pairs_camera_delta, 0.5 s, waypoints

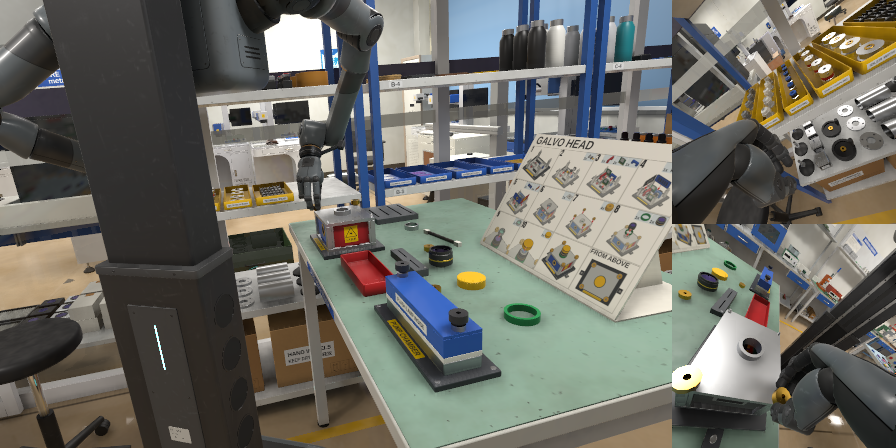R -56 -57 1195, 9 96 27, -16 29 -95, 19, tips 17 29 123, 25 64 124, 6 65 123, -13 40 66. L -536 -12 1257, 10 96 27, 46 20 -87, 12, tips 16 -32 123, 25 -61 124, 6 -61 125, -13 -40 67. Base. Camera 377, -8 -96 -28

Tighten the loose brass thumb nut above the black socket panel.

R: position x=-1 y=+1 z=-1 rotation rx=+2.8 ry=+31.3 rz=+9.0 grip=-19 thumb thumb_x=+4 thumb_y=+35 thumb_z=-15 index index_x=-1 index_y=-17 index_z=-6 middle middle_x=+0 middle_y=-15 middle_z=-7 ring ring_x=+0 ring_y=+0 ring_z=-4 | L: position x=+0 y=+0 z=+0 thumb thumb_x=+0 thumb_y=+0 thumb_z=+0 index index_x=-1 index_y=+1 index_z=+0 middle middle_x=+0 middle_y=+1 middle_z=+0 ring ring_x=+0 ring_y=+0 ring_z=+0 | base forward=+0 left=+0 turn_left=+0.0
